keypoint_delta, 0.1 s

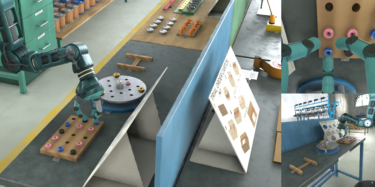R -168 863 1313, 0 100 0, -67 0 74, 27, tips 0 -22 153, 19 11 153, -19 11 152. Base. Camera 940, 1 50 86, 100 -1 0

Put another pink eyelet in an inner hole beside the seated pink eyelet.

R497536495497500502502500495t500501499i500500500m500500499 B500500500
